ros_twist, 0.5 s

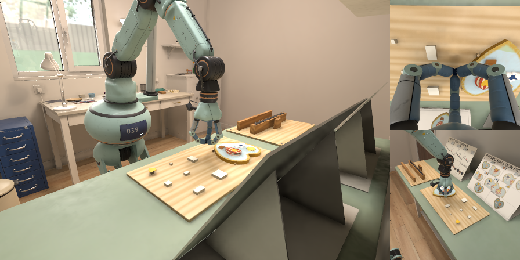R 508 27 64, -1 0 -100, 50 87 -1, 10, tips 0 -14 132, 11 6 132, -11 6 133. Base. Camera 946 -482 335, -66 68 -32, 71 70 1

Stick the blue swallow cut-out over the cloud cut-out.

twist: {linear: {x: 0.069, y: 0.215, z: -0.006}, angular: {x: 0.01, y: 0.01, z: 0.02}}
gripper: {position: 0.000}
thumb: {thumb_x: 0.000, thumb_y: 0.000, thumb_z: 0.000}
index: {index_x: -0.001, index_y: 0.002, index_z: 0.000}
middle: {middle_x: 0.000, middle_y: 0.000, middle_z: 0.000}
cmd_vel: {linear: {x: 0.000, y: 0.000}, angular: {z: 0.000}}
